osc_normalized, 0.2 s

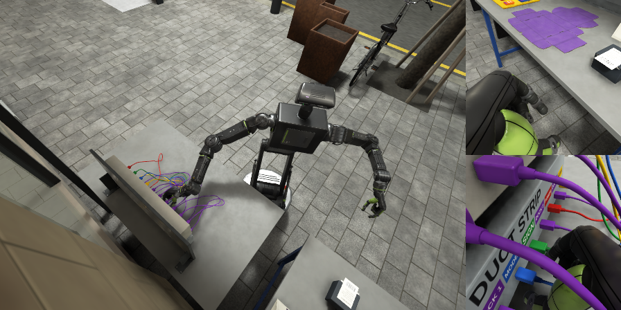R 520 -686 63, 53 -29 -80, -50 -87 -1, 21, tips 18 21 124, 15 70 124, 6 44 75, -10 40 66, -22 39 59. L 399 458 179, 40 -44 -81, -74 -67 0, 18, tips 15 -24 124, 15 -70 125, 7 -43 74, -10 -41 66, -21 -39 59. Base. Camera 951 -314 1310, -57 -3 -82, -16 98 8

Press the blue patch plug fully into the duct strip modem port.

[-0.188, 0.114, 0.094, 0.001, 0.002, 0.015, 0.61, 0.000, 0.000, 0.000, 0.000, 0.000, 0.000, 0.000, 0.000, 0.000, 0.000, 0.000, 0.000, 0.000, 0.000, 0.000, -0.001, 0.003, -0.001, 0.000, 0.000, 0.000, 0.63, 0.000, 0.000, 0.000, 0.000, 0.000, 0.000, 0.000, 0.000, 0.000, 0.000, 0.000, 0.000, 0.000, 0.000, 0.000, 0.000, 0.000, -0.001]
